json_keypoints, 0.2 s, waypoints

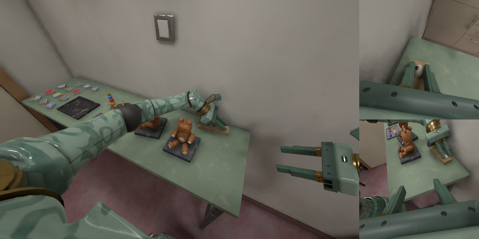R 466 -154 158, 15 81 -57, 98 -18 1, 63. L 641 26 35, 10 -81 -58, -99 -12 0, 20. Base. Head 26 45. Camera 172 35 498, 64 31 -71, 44 -90 0
{"right": {"points": [447.9, -250.9, 226.5, 425.6, -146.5, 157.9, 506.7, -161.5, 158.3]}, "left": {"points": [629.6, 123.3, 104.3, 621.8, 23.6, 35.1, 661.1, 28.3, 35.2]}, "base": [0.0, 0.0, 0.000], "head": [0.453, 0.784]}

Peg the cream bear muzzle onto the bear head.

{"right": {"points": [447.8, -250.0, 227.5, 425.0, -146.2, 158.1, 506.2, -160.8, 158.7]}, "left": {"points": [629.5, 123.1, 108.5, 631.5, 24.7, 39.1, 651.4, 27.1, 39.2]}, "base": [0.1, -0.1, 0.000], "head": [0.452, 0.784]}
